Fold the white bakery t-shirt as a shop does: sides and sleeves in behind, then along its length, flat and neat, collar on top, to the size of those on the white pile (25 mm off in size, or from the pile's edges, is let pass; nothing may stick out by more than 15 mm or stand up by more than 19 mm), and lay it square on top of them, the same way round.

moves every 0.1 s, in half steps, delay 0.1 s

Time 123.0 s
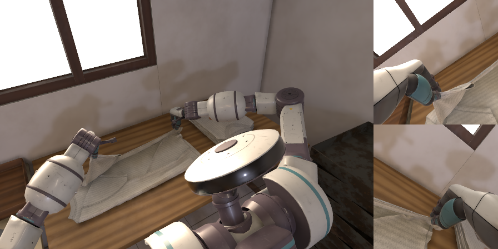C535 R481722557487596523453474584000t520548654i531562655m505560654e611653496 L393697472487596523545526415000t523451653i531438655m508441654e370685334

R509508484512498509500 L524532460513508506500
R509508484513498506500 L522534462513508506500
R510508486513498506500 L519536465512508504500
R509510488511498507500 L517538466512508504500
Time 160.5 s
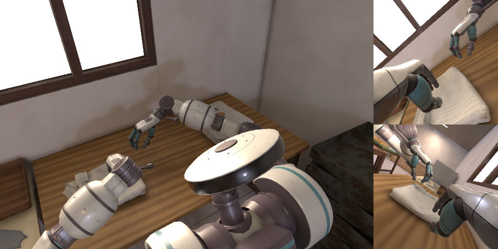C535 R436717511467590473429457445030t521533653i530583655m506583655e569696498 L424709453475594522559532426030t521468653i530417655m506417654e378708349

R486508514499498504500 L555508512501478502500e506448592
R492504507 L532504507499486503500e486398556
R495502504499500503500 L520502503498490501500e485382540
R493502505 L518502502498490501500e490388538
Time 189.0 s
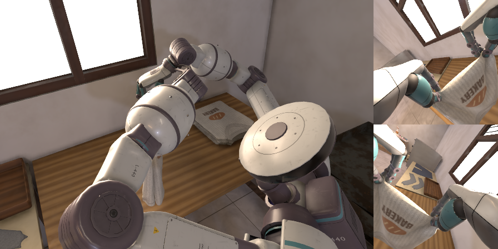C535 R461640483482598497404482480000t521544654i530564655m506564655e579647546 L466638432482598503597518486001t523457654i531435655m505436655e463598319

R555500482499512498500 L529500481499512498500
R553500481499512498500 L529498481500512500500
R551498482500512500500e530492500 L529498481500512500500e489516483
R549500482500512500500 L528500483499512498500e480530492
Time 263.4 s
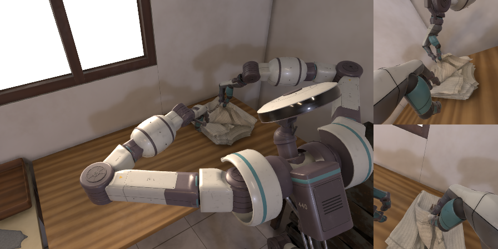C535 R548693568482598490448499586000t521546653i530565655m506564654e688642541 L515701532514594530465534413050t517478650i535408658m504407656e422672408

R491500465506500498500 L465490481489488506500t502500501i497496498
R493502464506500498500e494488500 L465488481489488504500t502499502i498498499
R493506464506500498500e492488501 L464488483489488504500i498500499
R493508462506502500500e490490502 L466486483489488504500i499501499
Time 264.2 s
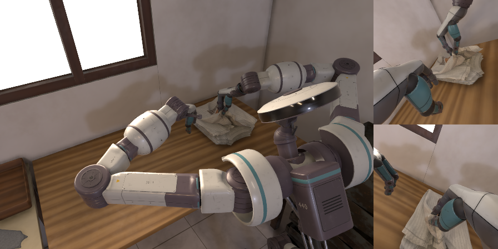C535 R545696552484599501449491586000t521546653i530565655m506564654e683640543 L500696524505598517480518404051t520478653i531407655m506407655e422668401

R493524464506500498500 L479494490493492505500t501500501
R494524466508500499500 L482494492495494504500e500488494
R493526469508500499500 L490496495496496501500
R493528469508500497500e471498508
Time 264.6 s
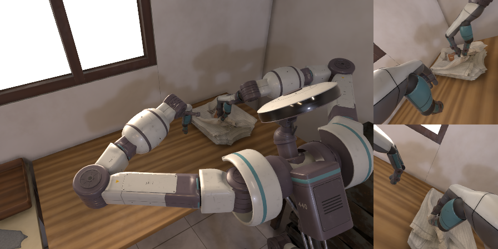C535 R543701545484599506449486585000t521546653i530565655m506564654e679641544 L496695522503599514485514402051t521478653i530407654m506407655e422666399

R494530472508502497500e474500510
R494530477506502500500e476504509
R497530480506500498500
R498530482506500498500
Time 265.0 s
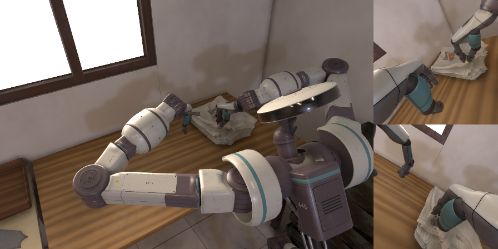C535 R542708540486598511450483585000t521546653i530565655m506564654e673641546 L496695522503599514485514402051t521478653i530407654m506407655e422666400

R496530484506500498500
R497528486506500500500
R498528490506502500500
R499526492506502498500
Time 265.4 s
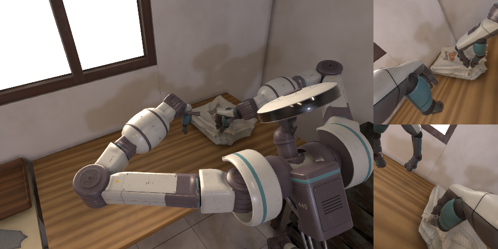C535 R542713537486598516450480584000t521546653i530565655m506564654e670644548 L496695522503599514485514402051t521478653i530407654m506407655e422666400

R498524494506500498500e483504506
R498522494
R499520496504500499500
R499518498504500499500
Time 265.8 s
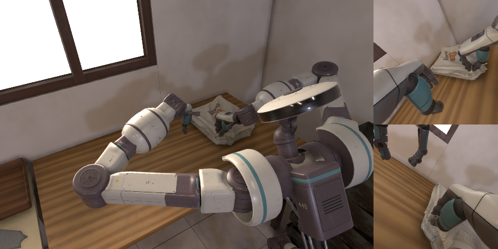C535 R542719536487597519450477583000t521546653i530565655m506564654e666647549 L496695522503599514485514402051t521478653i530407654m506407655e422666400

R499510498
hold
hold
hold
R501500502 L500500500
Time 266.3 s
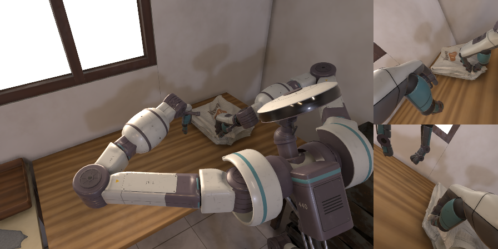C535 R541720536488597520450476583000t521546653i530565655m506564654e665647550 L496695522503599514485514402051t521478653i530407654m506407655e422666400

R501496502t503527489i499482492m500495497
R500492500t501506497i500501498m500509500
R500490500t500486500i501517500m500518500
R500490500t500481501i501522500m500523501
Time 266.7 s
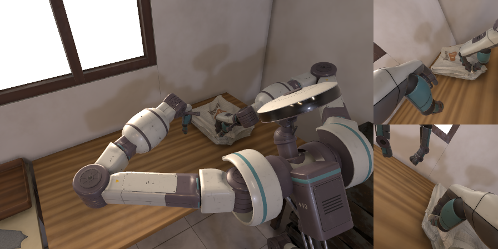C535 R542718536488597520450476583004t521546652i529569655m506571653e665647550 L496695522503599514485514402051t521478653i530407654m506407655e422666400

R500490500t500478501i501522499m500519501
Rt500489500i500511499m500509500
Rt500497500i500503500m500502500
hold
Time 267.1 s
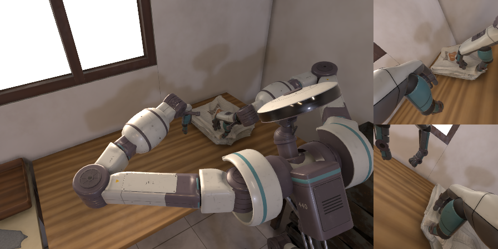C535 R542717536488597520450476583042t521526653i530589654m506589654e666646549 L496695522503599514485514402051t521478653i530407654m506407655e422666400

Rt500501500
Rt500501500i500499500
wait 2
R500498500
R500488500500498500500
R501478502497496499500e510480492
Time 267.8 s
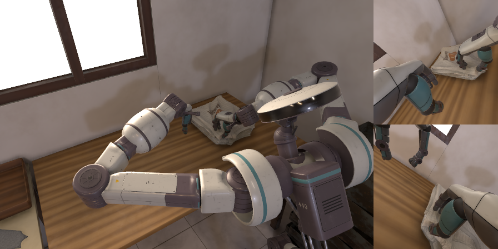C535 R542716536488597520449476583040t521528653i530588655m506588654e666646549 L496695522503599514485514402051t521478653i530407654m506407655e422666400

R503470503497496497500e514474491
R504466505496494495500e520476491
R507462508494492496500e529478487
R512462510492492496500e537480484
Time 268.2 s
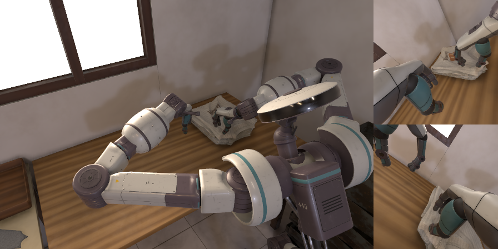C535 R543709537490598517445480581040t521528653i530588655m506588654e670640547 L496695522503599514485514402051t521478653i530407654m506407655e422666400

R518462515492492496500e543482482
R521464518495492498500e546484481
R524468519495492498500
R526472520494492496500
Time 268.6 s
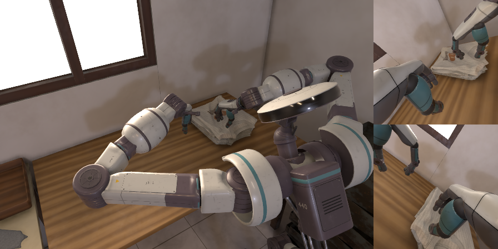C535 R547702540491599512440485578040t521528653i530588655m506588654e680637543 L496695522503599514485514402051t521478653i530407654m506407655e422666400

R527474522494494496500
R527480522494494496500
R526484520495494498500
R523488517497496497500
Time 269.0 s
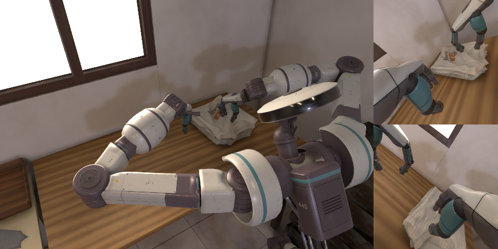C535 R553697545494600507435490576040t521528653i530588655m506588654e689637539 L496695522503599514485514402051t521478653i530407654m506407655e422666400

R514494510e518494491
R503498503
R498500501500500500500
hold
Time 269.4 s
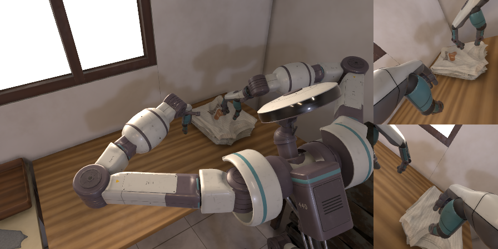C535 R555696546494600507435491575040t521528653i530588655m506588654e691636538 L496695522503599514485514402051t521478653i530407654m506407655e422666400

R503500501 L503500501
R513498508500496500500 L513498506500498500500
R523496517501492502500 L523496511500496500500
R532496524499490503500 L531494514501496502500
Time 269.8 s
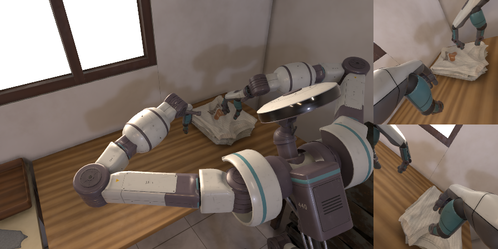C535 R557696548494600507433491573040t521528653i530588655m506588654e695638537 L499695523503599514486514402051t521478653i530407654m506407655e422666403

R538496529499490503500 L534496517503494501500
R539494531501488502500e556518473 L538496518502492499500
R539494532501486504500e555516469 L541496519500492500500e508486557
R544496533499486504500 L547496523501492502500
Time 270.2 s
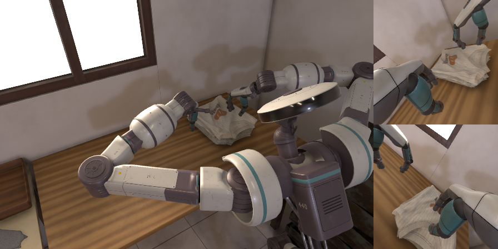C535 R565694554491599506426489567040t521528653i530588655m506588654e706642531 L507694527502599515491515401051t521478653i530407654m506407655e423664413

R549498535499486503500 L554496525503492501500
R550498539499484503500 L558496526503492501500
R550496539501484504500 L561498527503492501500
R553498540501484504500e546522464 L564498530503490501500e527488586
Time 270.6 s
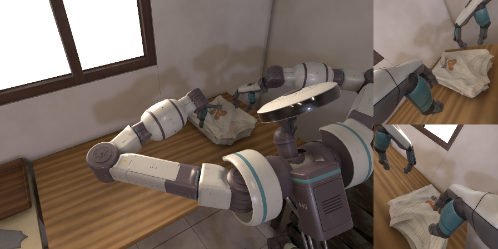C535 R575694561489599505420488559040t521528653i530588655m506588654e714647526 L517693532500599516497516401051t521478653i530407654m506407655e426663425

R556500542499482504500e543520465 L569498530502490499500e533486590
R556500542499482504500 L571498532503490501500e538484593
R556502542499482504500 L574502533501490502500
R554504542499482503500 L576504534503488501500
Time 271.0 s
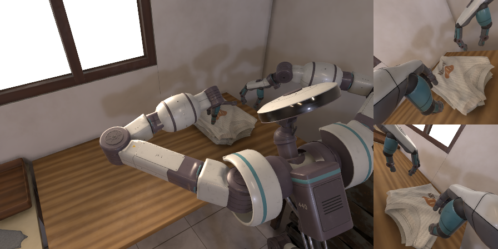C535 R588694571485599503412485546040t521528653i530588655m506588654e726653517 L534693540499599517505517402051t521478654i530407654m506407655e435660450

R554506542501482502500 L578506533503488501500e556490597
R553506540501482504500 L578506533503490501500e564488594
R552506537499482504500 L578504533503490501500e566488589
R550508537499482503500 L577508531503488501500e569494585
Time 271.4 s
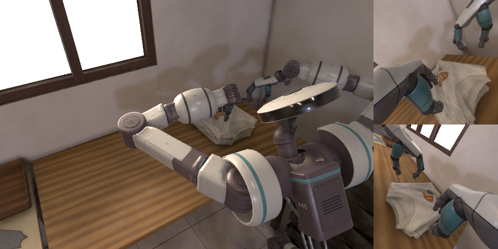C535 R598695579482598502408483535040t521528653i530588655m506588654e729657514 L549694547497598518512518402051t521478654i530407654m506407655e445659466

R545508537501482502500 L576510532503488501500e569496579
R542510534501484504500 L571514532503490501500e573494571
R541510532501486502500 L568512529503490501500e570496564
R538508529501486502500 L565512525503488501500e571500559
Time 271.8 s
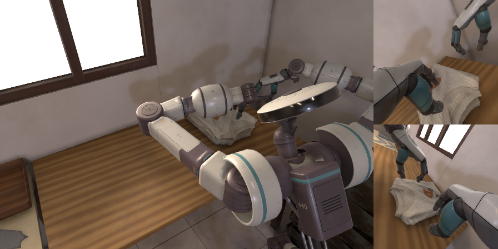C535 R608697586480598500405480523040t521528653i530588655m506588654e731660513 L565696554495598519521520404051t521478654i530407654m506407655e461657483

R535510526499486503500 L561516522502488499500e566506553
R533508526501488502500 L557518522504490499500e563506545
R530510523500490500500 L552520519504490501500e559506540
R524508519500490500500 L546518515503490501500e555504535
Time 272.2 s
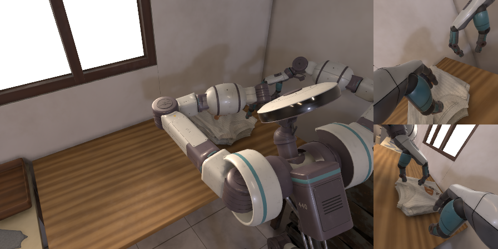C535 R616699593478598498403479512040t521528653i530588655m506588654e730661513 L579700559493598520530521407051t521478654i530407654m506407655e479658497

R521506516501492502500 L541518513503492501500
R512504510 L534518511503492501500
L529520511502492499500
L526520508502492499500e536496517
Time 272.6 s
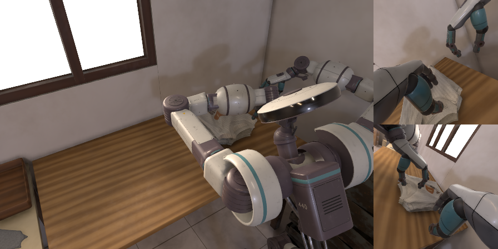C535 R619700595477597497403478509040t521528653i530588655m506588654e730662514 L587704562492597521536522409051t521478654i530407654m506407655e488660503

R499500498 L521520505503492501500e533482514
L518516502503494501500e529480511
L515516501500494500500e522488509
L510516503500494500500e520494508
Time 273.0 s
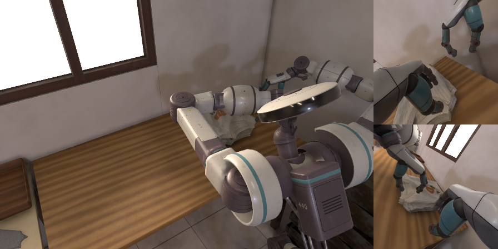C535 R619700595477597497403478509040t521528653i530588655m506588654e730662514 L591708563490597521541524412051t521478654i530407654m506407655e495657505

L507516502e510502505
L504508501502498499500
hold
hold
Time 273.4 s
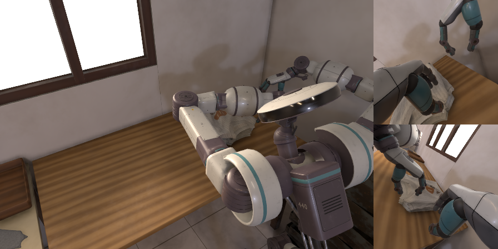C535 R619700595478597497403478509040t521528653i530588655m506588654e730662514 L592710563490597522543524413051t521478654i530407654m506407655e497657506

L500506500
L500512500500498500500
L500516500
L500516500500498500500
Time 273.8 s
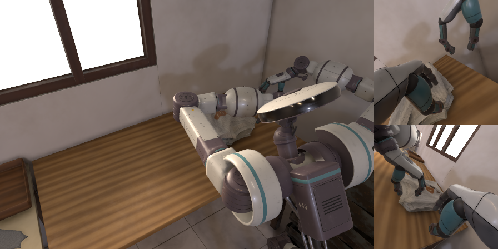C535 R619700595478597497403478509040t521528653i530588655m506588654e730662514 L592712563490597522543524413051t521478654i530407654m506407655e497659506

L498518501500498500500
L498520501500496500500
L499522498
L499522498500498500500e505506502
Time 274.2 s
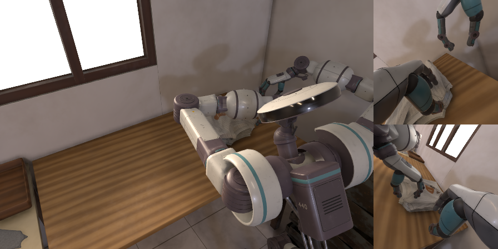C535 R619700595478597497403478509040t521528653i530588655m506588654e730662514 L592717563489597522545524414051t521478654i530407654m506407655e497662507

L498520501500498500500
L498518501500498500500
L500516500500498500500
L500512500
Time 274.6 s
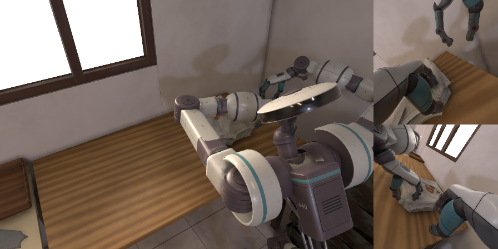C535 R619700595477597497403478509040t521528653i530588655m506588654e730662514 L591721563489597521547524415051t521478654i530407654m506407655e498663507

L500506500
L500504500m500500499
hold
hold
Li500501500
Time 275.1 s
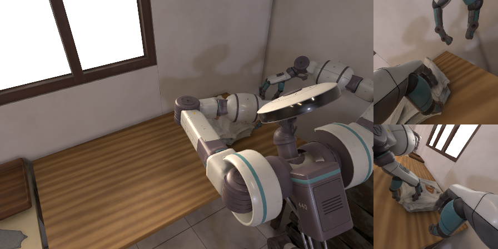C535 R619700595477597497403478509040t521528653i530588655m506588654e730662514 L591721563489597522547524415051t521478653i530407654m506406654e498664507

Lt500497499i500502500m500502500
Lt500494499i500504500m500504500
Lt500495500i500504500
Li500505500m500504500
Lt500497500i500505500m500504500
Lt500496500i500505500m500504500
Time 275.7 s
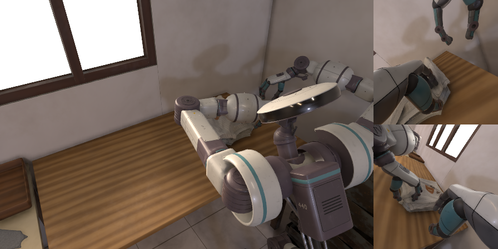C535 R619700595477597497403478509040t521528653i530588655m506588654e730662514 L591721563489597522547524415041t521472653i530410655m506411654e498664507

Li500505500m500504500
Lt500497500i500506500m500504500
Lt500497500m500504500
Lt500496500i500507499m500504500
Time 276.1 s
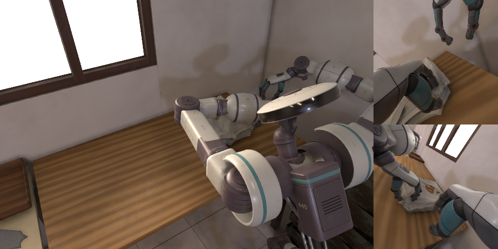C535 R619700595477597497403478509040t521528653i530588655m506588654e730662514 L591721563489597522547525415034t521468653i530413655m506415654e498664507

Li500508499m500504500
Lt500496500i500503499m500504500
Lt500497500m500504500
Lt500497500m500504500
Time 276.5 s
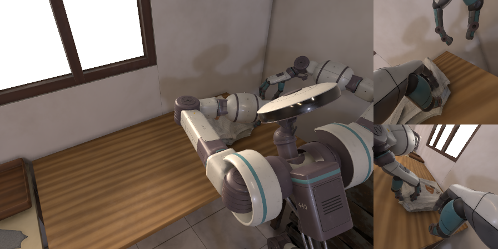C535 R619700595478597497403478509040t521528653i530588655m506588654e730662514 L591721563489597522547525415026t522464653i530416655m506419654e498664507

Lt500496500i500501500m500504500
Li499500500m500505500
Lt500496500m500505500
Lt500496500m500505500
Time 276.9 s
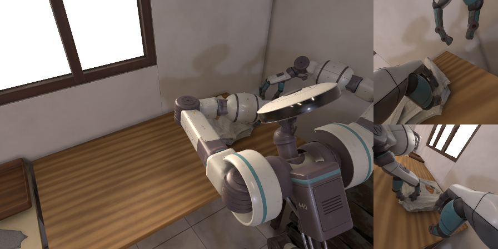C535 R619700595477597497403478509040t521528653i530588655m506588654e730662514 L591721563489597522547525415020t522460653i529415655m506424654e498664507

Li501501500m500505500
Lt499496500m500505500
Lt499496500m500506500
Lt500496500m500506499
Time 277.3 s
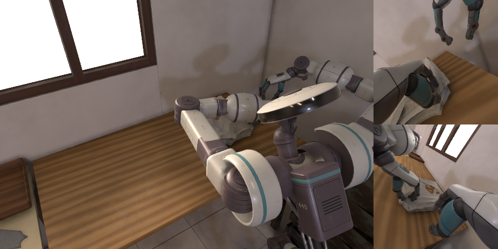C535 R619700595477597497403478509040t521528653i530588655m506588654e730662514 L591721563489597522547525415014t521456653i530415655m506428655e498664507

Lt500495500m500502499
Lt500495500
Lt500495500
Lt500494499
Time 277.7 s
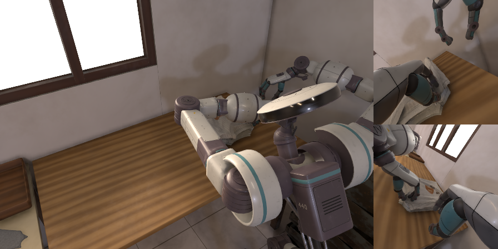C535 R619700595477597497403478509040t521528653i530588655m506588654e730662514 L591721563489597522547524415010t522452654i530415655m506429655e498664507

Lt500493499
Lt500493499
Lt501485495i500510498m500506498
Lt502474489i499518495m501510496
Lt503468484i499522493m501513494
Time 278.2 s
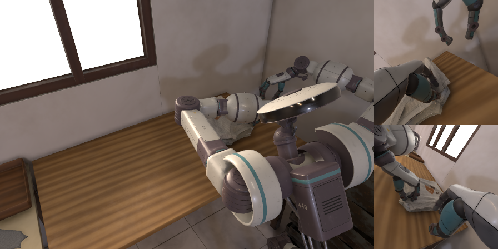C535 R619700595477597497403478509040t521528653i530588655m506588654e730662514 L592721563489597522547524415001t523445653i530419654m506429655e498664507

Lt502474487
L498506501
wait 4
L500508500
hold
L498508501498498501500
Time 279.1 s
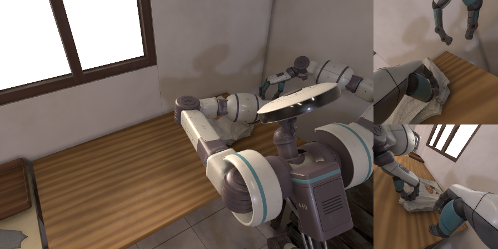C535 R619700595477597497403478509040t521528653i530588655m506588654e730662514 L592721563489597522547524415000t523440651i529423653m506430655e498664507

hold
hold
hold
hold
L500508500
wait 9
L498502501
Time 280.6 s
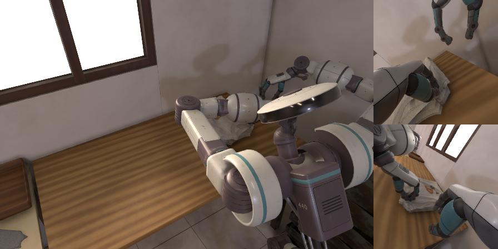C535 R619700595477597497403478509040t521528653i530588655m506588654e730662514 L592721563488597521547524415000t523440651i529423653m506430655e499664508

L498496501
L500488500
L500482500e502484499
L500480500e499472498
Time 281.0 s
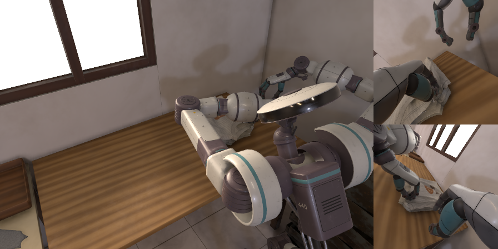C535 R619700595477597497403478509040t521528653i530588655m506588654e730662514 L591719563488597521547524415000t524437650i530424653m506431654e499662507

L500484500e497470497
L500492500e499482498
hold
hold
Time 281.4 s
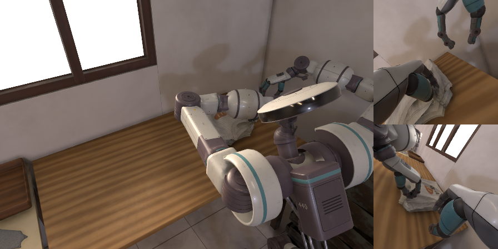C535 R619700595477597497403478509040t521528653i530588655m506588654e730662514 L591717563488597521547524415000t524437650i530424653m506431654e499658507

hold
hold
L500496500500506500500t502482490i500513495m500510495
L500494500498512501500t500498498i500505499m500500498
L498492501498516501500t498523503i500492501m500486500
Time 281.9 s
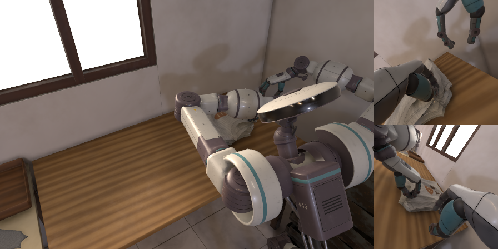C535 R619700595477597497403478509040t521528653i530588655m506588654e730662514 L591717563489597521546524414000t524437649i530424653m506431654e498658507

L498492501496516499500t499531504i500486502m501478501
L497490503496518499500t498536504i500485502m500480501
L499490504496520499500t499523501i500491501m500488500e472488487
L497490503496522499500t499511500m500496500e471486485
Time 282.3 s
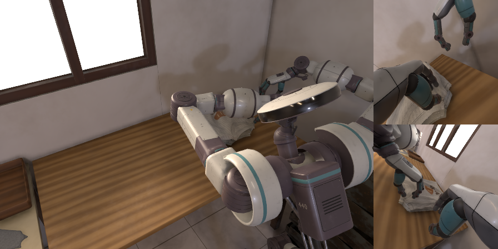C535 R619700595477597497403478509040t521528653i530588655m506588654e730662514 L591715563491598520532521408038t522469653i530410655m506411654e492656504

L499490503496524499500
L497490503496524499500
L497492503496526499500
L498492505496528499500
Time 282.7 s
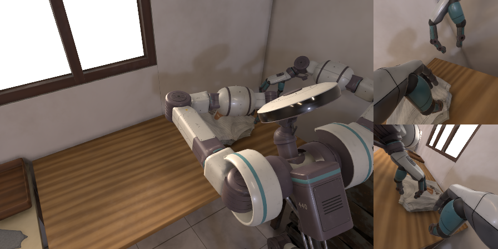C535 R619700595477597497403478509040t521528653i530588655m506588654e730662514 L591712564494598518515518403046t521475653i530409655m506409654e486655501

L498494507494528500500e470496483
L498494507494528500500
L498492507493528498500
L498494507493530498500
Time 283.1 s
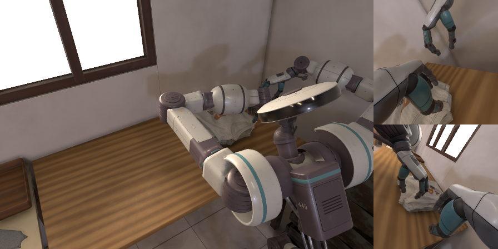C535 R619700595477597497403478509040t521528653i530588655m506588654e730662514 L591711565496599514494514401046t521475653i530409655m506409654e480654497

L496496508496530499500e472498482
L496498508496530499500
L497496510493528498500
L499498509493528498500
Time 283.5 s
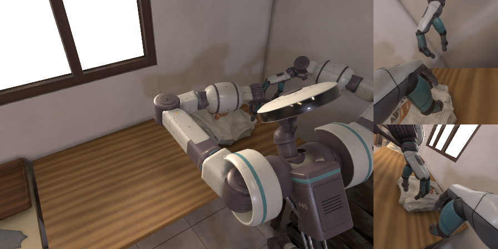C535 R619700595477597497403478509040t521528653i530588655m506588654e730662514 L590710567498599511472510405046t521475653i530409655m506409654e475654494

L499500509494528500500
L497502510494528500500
L497500510496526499500
L499500509496524499500e495504498
